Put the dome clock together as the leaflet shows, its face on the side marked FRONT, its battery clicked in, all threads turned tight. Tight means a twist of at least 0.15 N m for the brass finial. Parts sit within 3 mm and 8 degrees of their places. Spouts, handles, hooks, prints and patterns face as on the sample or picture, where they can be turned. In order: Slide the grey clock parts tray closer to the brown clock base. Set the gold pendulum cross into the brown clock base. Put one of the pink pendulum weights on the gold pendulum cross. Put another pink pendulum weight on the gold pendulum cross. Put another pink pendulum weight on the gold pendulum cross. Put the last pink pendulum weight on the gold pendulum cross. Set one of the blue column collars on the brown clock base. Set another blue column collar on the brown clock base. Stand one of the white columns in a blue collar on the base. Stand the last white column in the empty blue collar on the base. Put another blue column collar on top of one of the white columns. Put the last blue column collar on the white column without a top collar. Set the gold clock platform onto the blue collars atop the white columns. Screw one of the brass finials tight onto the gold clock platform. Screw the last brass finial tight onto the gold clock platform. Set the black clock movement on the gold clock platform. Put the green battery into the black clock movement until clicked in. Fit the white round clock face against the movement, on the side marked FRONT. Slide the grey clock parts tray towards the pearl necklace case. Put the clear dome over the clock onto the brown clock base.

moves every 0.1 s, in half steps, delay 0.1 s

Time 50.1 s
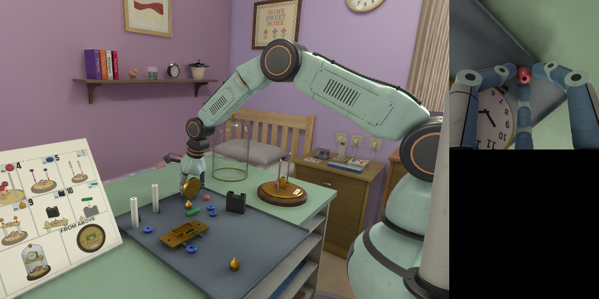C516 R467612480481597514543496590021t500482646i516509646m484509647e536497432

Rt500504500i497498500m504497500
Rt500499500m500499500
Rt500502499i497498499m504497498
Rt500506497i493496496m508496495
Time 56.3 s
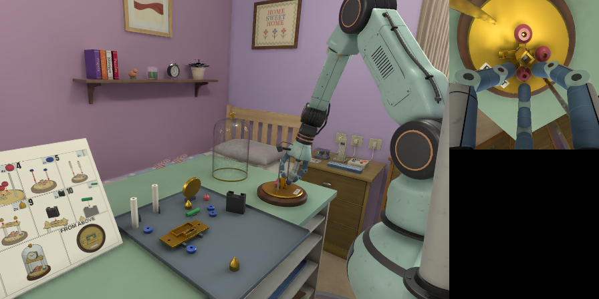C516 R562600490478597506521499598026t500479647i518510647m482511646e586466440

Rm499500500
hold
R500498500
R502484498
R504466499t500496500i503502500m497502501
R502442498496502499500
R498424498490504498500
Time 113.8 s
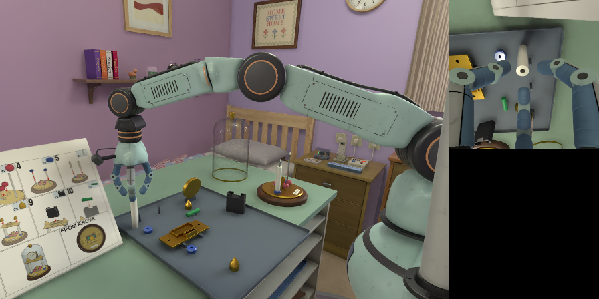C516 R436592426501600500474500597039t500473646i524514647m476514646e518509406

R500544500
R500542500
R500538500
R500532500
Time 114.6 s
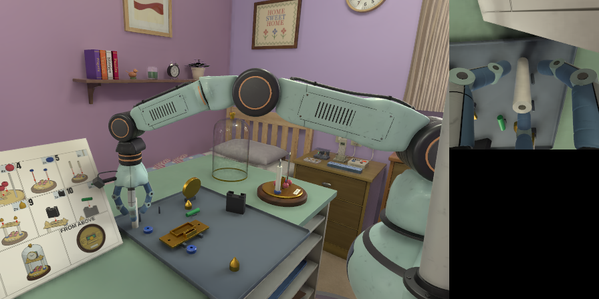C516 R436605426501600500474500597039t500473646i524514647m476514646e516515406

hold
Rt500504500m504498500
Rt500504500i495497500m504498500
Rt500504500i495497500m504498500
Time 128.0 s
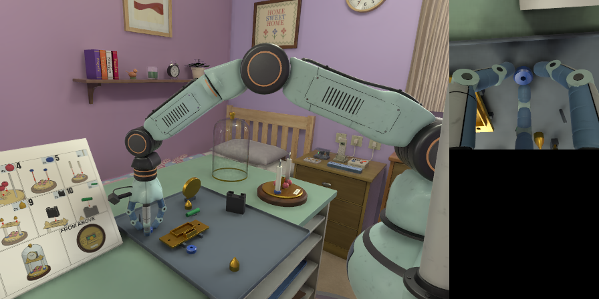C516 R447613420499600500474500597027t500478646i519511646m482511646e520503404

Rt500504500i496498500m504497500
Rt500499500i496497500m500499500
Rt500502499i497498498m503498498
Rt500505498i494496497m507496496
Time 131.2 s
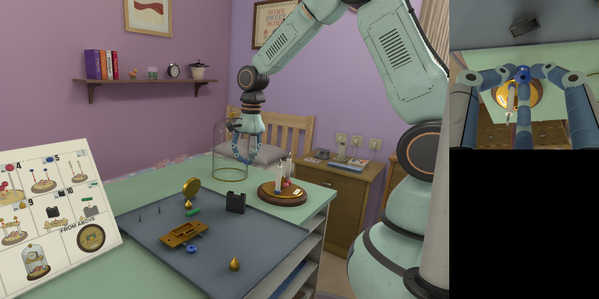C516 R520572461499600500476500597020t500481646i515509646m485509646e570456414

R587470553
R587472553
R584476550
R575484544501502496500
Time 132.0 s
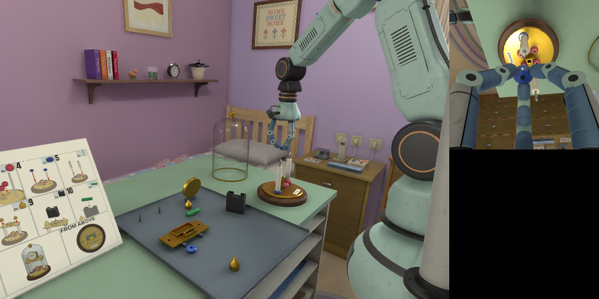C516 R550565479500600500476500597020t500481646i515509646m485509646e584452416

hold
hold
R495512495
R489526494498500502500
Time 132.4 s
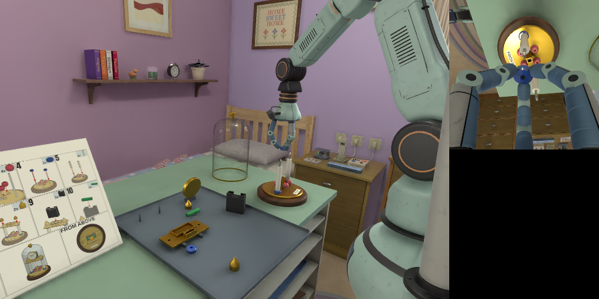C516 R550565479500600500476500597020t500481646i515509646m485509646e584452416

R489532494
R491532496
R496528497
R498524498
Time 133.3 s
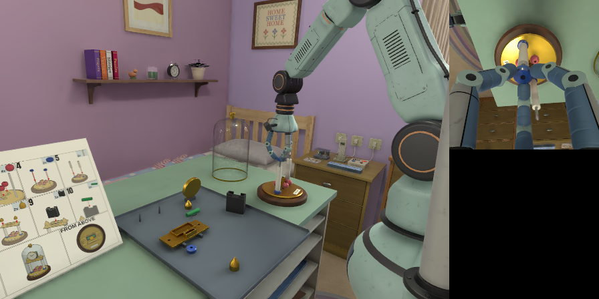C516 R548575478500600499476501597020t500481646i515509646m485509646e580455420

R500520500
R500524500
R500522500t500507497i493497497m507494497
R500512500t500502499i498499499m502498499
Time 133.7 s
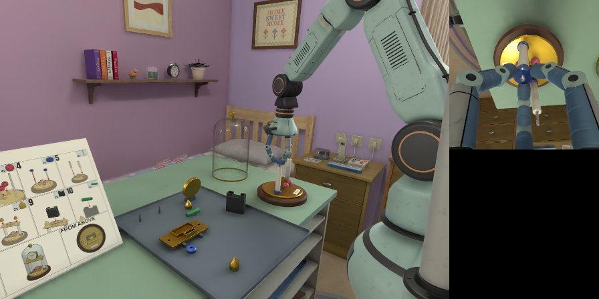C516 R548578478500600499476501597020t500481646i515509646m485509646e579456422

Rt500499500i501500500m499501500
Rt500497500i503501500m498502500
Rt500495500i505502500m496502500
Rt500494500i506503500m495503500
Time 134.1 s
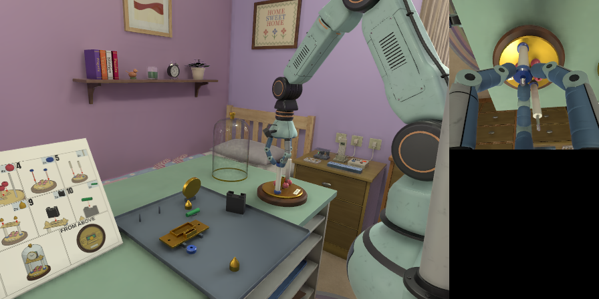C516 R548580478500600499476501597023t500479646i516509646m483510647e579457423

Rt500497500
Rt500499500
hold
hold
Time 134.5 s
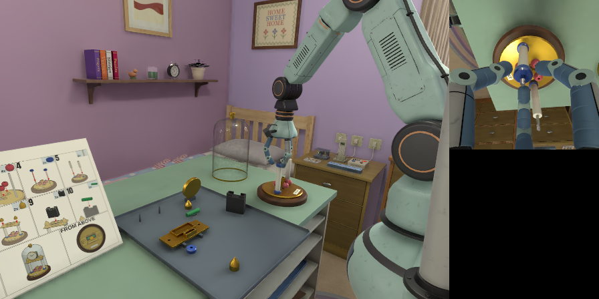C516 R548580478500600499476501597034t500475646i522512646m478512647e579457423

R500484500
R498464500500502500500t500496500i503502500m497502500
R492444490500514500500
R482436478500524500500
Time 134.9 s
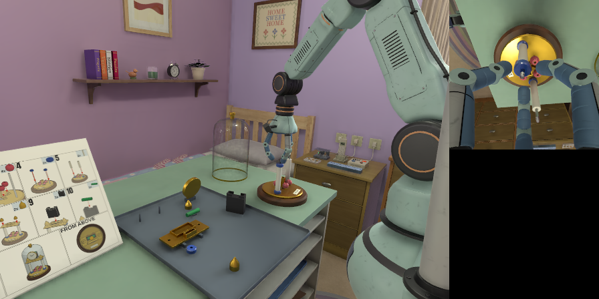C516 R547573477500600499481501598039t500472646i524513646m476514647e581454419

R464444458500530500500
R447464438498534500500
R437486428498536500500
R434504423498536500500
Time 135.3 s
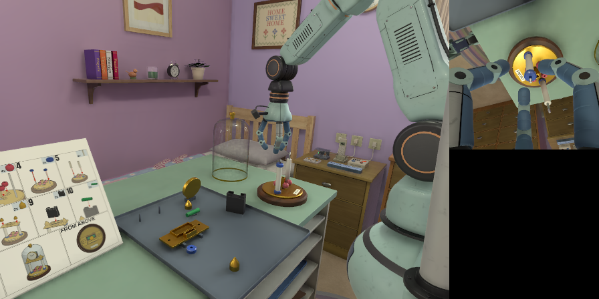C516 R539564467500600499502501600042t500471646i525514646m475514647e582451411

R433516421500536502500
R431522420500538502500
R431524420498538502500
R432524423498536502500
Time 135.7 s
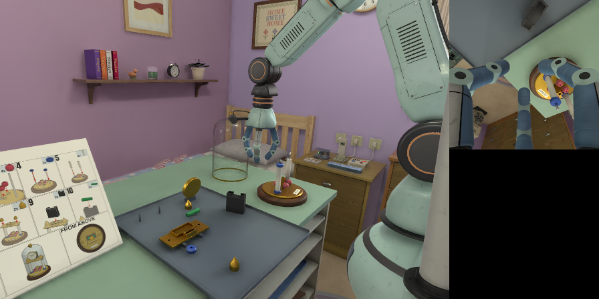C516 R522568448500600499533500594042t500471646i525514646m475514647e576451405

R432524423500536502500
R433524421500538500500
R431524420498538500500
R432524423498538502500
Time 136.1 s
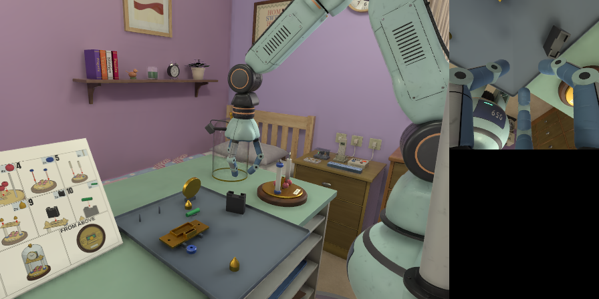C516 R509573432501600500555499583042t500471646i525514646m475514647e570453403

R434524423500538502500
R434524423500536502500
R434532423498536502500
R435542427498538502500
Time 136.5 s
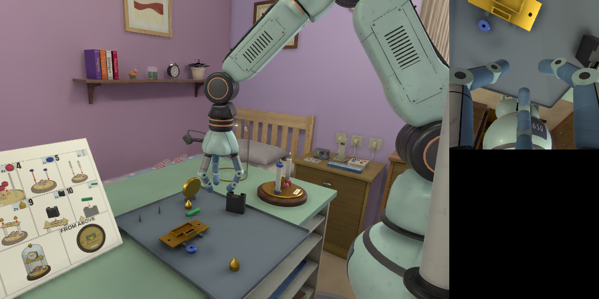C516 R494578416500600500576499565042t500471646i525514646m475514647e559457399

R440556435500538502500
R450568445500536502500
R464578458498534502500
R477580473500532502500
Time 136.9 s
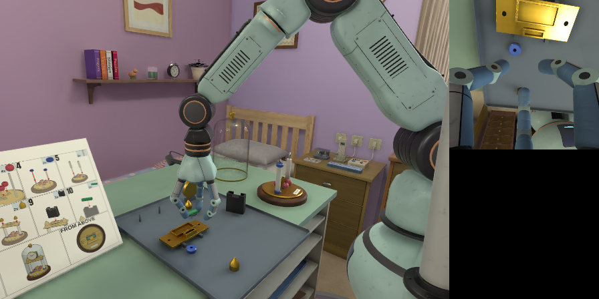C516 R482592402500600500591500542042t500471646i525514646m475514647e545465395

R488564487500524502500
R497544495500516502500
R500522500
R500506500500502500500
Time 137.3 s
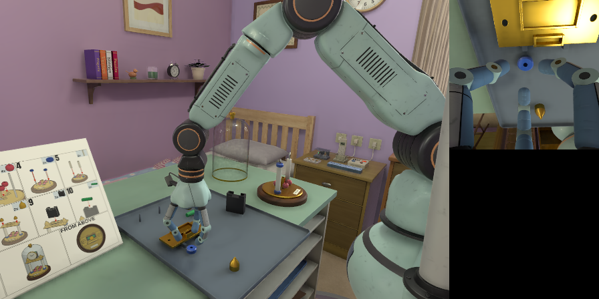C516 R480604399500600500597500526042t500471646i525514646m475514647e536474395

hold
hold
R503516505
R503532505
R501538504
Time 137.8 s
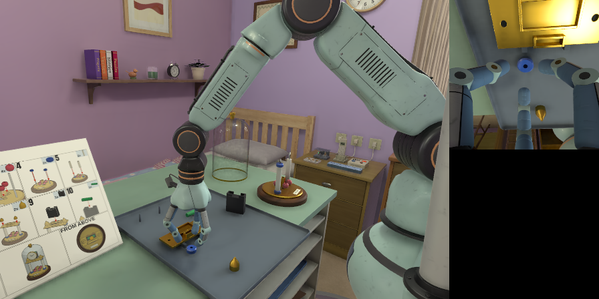C516 R480606400500600500597500526042t500471646i525514646m475514647e535475395

R500534502
R500520500
R500506500
hold
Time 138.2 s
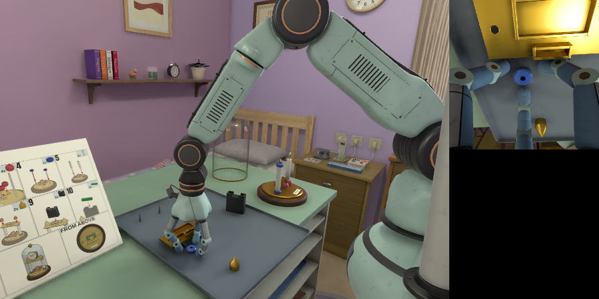C516 R480612400500600500597500526042t500471646i525514646m475514647e532479396

Rt500504500i496498500m505497500
hold
Rt500504500i496498500m505497500
Rt500504500i496498500m505497499
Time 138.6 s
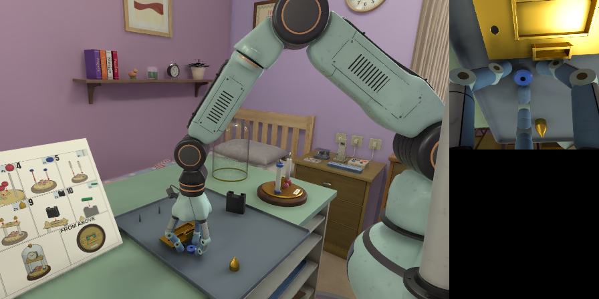C516 R480612400500600500597500526035t500474646i522513646m479512647e532479396

Rt500504500i496498500m505497499
Rt500504500i496498500m505497500
Rt500504500i496498500m504498500
Rt500504500i496498500m504498500
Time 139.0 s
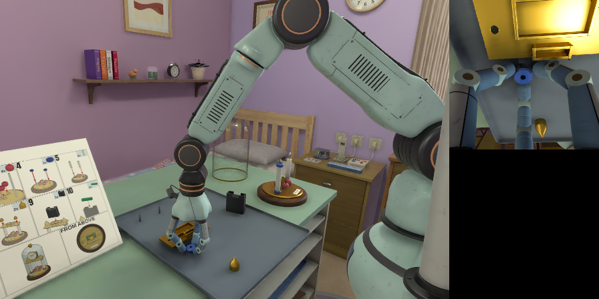C516 R480612400500600500597500526025t500479646i518510646m484509647e532479396

Rt500499500i496498500m501500500
Rt500502499i497498498m504497498
Rt500506497i493496496m508495496
Rt500508497i491495495m510494495
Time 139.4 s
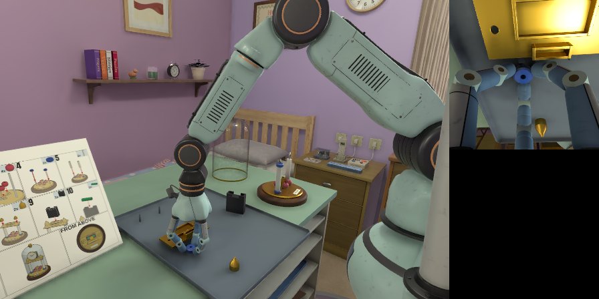C516 R480612400500600500597500526021t500480646i516509646m485508647e532479396

hold
hold
R500484500t500507497
R504464503m509494495
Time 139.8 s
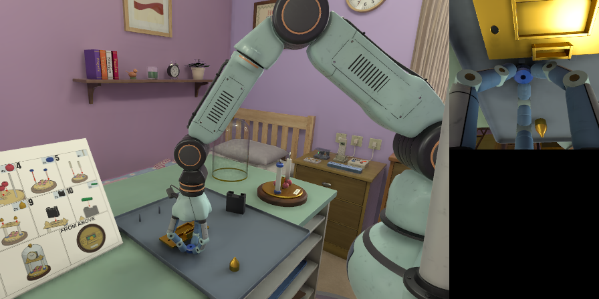C516 R480611400500600500597500526020t500480646i516509646m486508646e533478396

R517446518t500508497m510494495
R530438535i491495496
R544440552498502498500
R556448565i490495495m510493494
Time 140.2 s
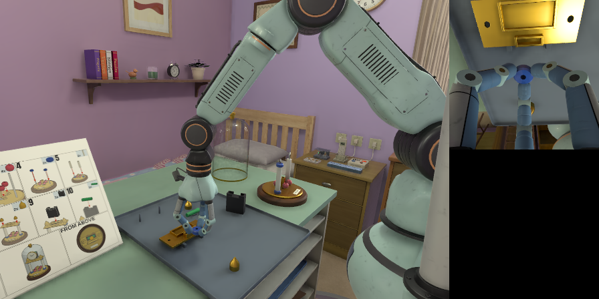C516 R485600405500600500597500526020t500481646i516509646m486508646e539471397

R562456574
R564462575
R564466576
R564468576
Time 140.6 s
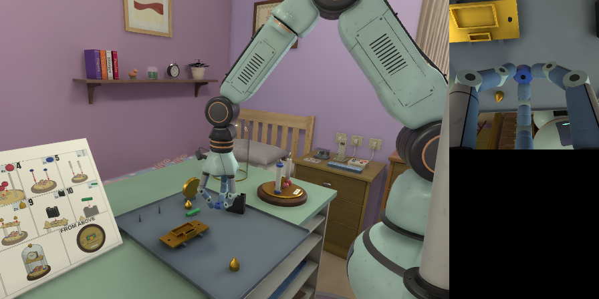C516 R498591421500600499597500525020t500480646i516509646m486508646e552462403

R564470576
R566470577
R566470577502500498500
R565468579
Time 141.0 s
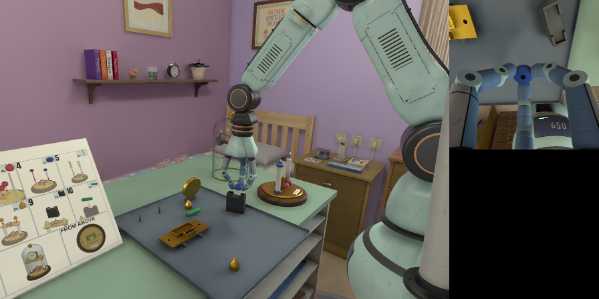C516 R513584438500600499597500525020t500480646i516509646m486508646e563457408

R565468579
R566470577
R564470576502502500500
R565470579
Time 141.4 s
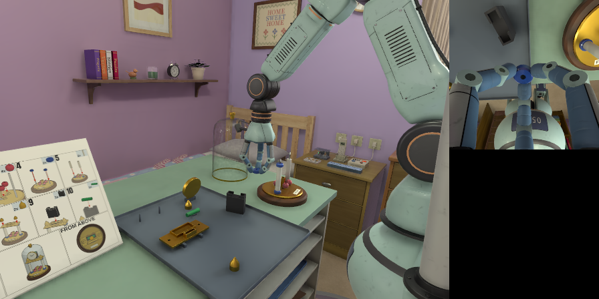C516 R527577455500600499597500525020t500480646i516509646m486508646e572454411

R565468579
R564468576500500498500
R566470577
R564472576
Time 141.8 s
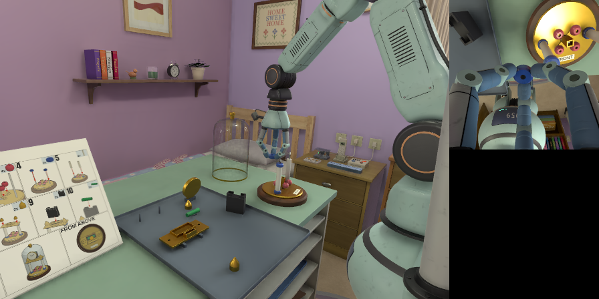C516 R542570472499600499597501524020t500480646i516509646m486508646e580453415

R566472577i491495496m509493495
R566476577
R562482574
R556490567
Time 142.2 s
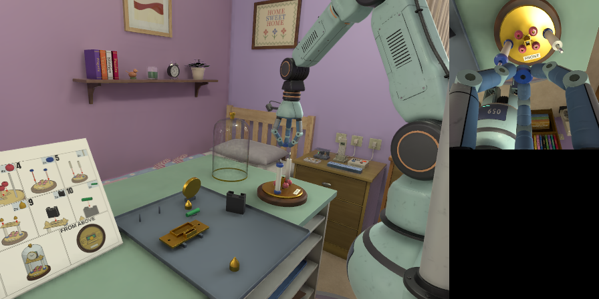C516 R558564491499600499597501524020t500480646i516509646m486508646e585455422

R539502547
R525512530
R510510512502502498500
hold
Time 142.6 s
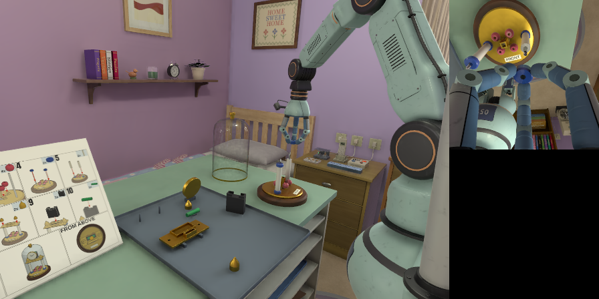C516 R564565498500600499597500524020t500480646i516509646m486508646e586457427

R500500500
hold
R500502502
R495514505
R492526509500500502500
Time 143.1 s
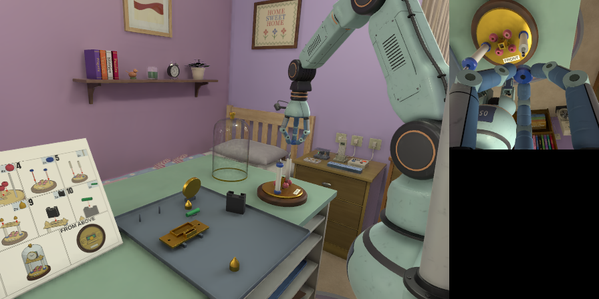C516 R564565499500600500597500523020t500480646i516509646m486508646e586457427

R492532509
R494534507t500509496
R495530503
R498524500
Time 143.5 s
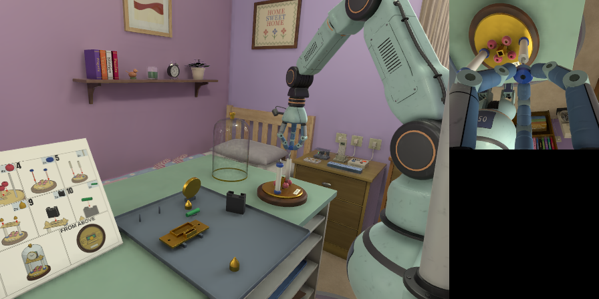C516 R563572500499600500597501523020t500480646i516509646m486508646e585460431

R500512500
hold
R500500500
hold
R500502500
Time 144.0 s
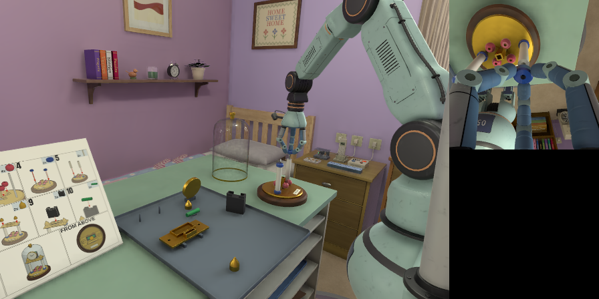C516 R563575500499600500597501523020t500480646i516509646m486508646e584461433

R500510500
R500518500
R500524500
R500522500498500500500t500507497i493496497m506494497
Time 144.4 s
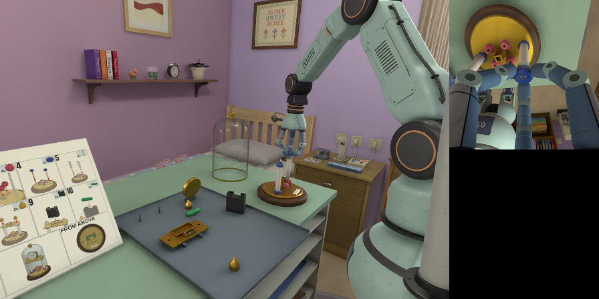C516 R563578500499600500597501523020t500480646i516509646m486508646e584462434

R500512500t500502499i498499499m502498499
R500504502t500499500i501501500m499501500
Rt500497500i503502500m498502500
R500500500t500495500i504502500m496502500
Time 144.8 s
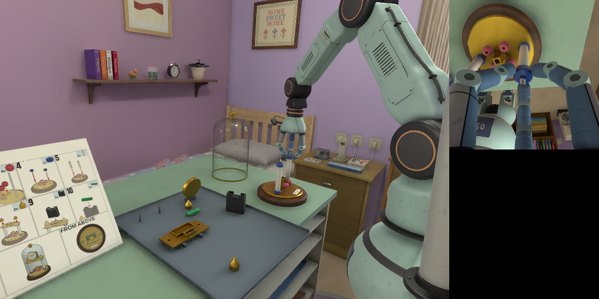C516 R563580500499600499597501523023t500479646i517510646m484509647e583463435

hold
Rt500498500i503501500m495503500
Ri502501500
hold
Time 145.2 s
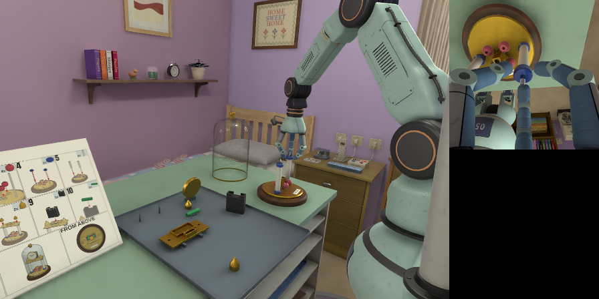C516 R563580500499600499597501523032t500475646i521511646m480511647e583463435

hold
Ri501501500
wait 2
R500484500
R498464498500498500500t500493500i505503500m494503500
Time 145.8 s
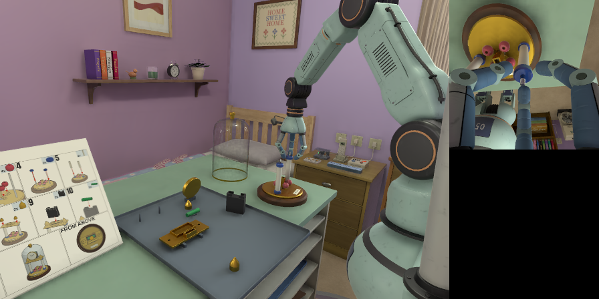C516 R563580500499600499597501523034t500475646i522513646m478512647e583463435

R487450485500494500500t500482500i516509500m484509500
R472448470500492500500t500478500i519511500m481511500
R449462451500490500500i515509500
R432482433500488500500
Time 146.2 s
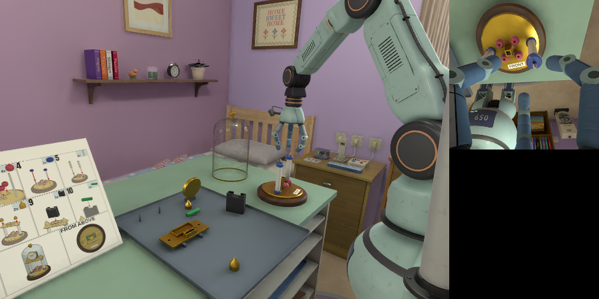C516 R556569494499600499596501529074t500454647i539522646m462522647e583457427

R427502428500488500500
R424512425500486502500
R424518425500486502500
R426522425500488500500
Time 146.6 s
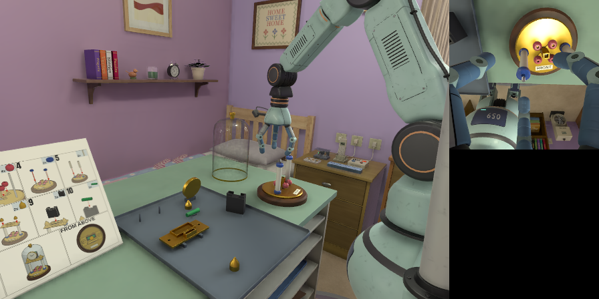C516 R542570480499600500593501538080t500452646i542524646m459524647e579455420

R424526425498488500500
R424526425498486502500
R425524427500486502500
R425524427500486502500
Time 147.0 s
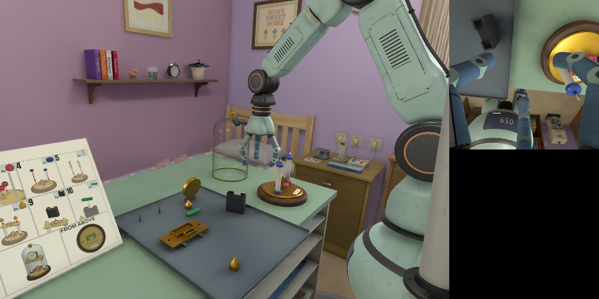C516 R525575464500600500589500547080t500452646i542524646m459524647e573456416

R424524425500488502500
R423524427500488502500
R424524425500486502500
R424524425498486500500
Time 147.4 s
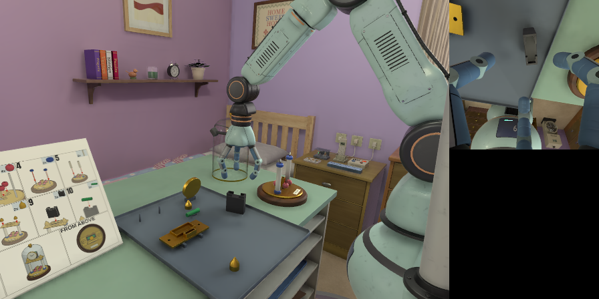C516 R508581447500600500583500555080t500452646i542524646m459524647e564458412

R423524427498488500500
R425526427500488502500
R426526425500486502500
R425526427500486502500
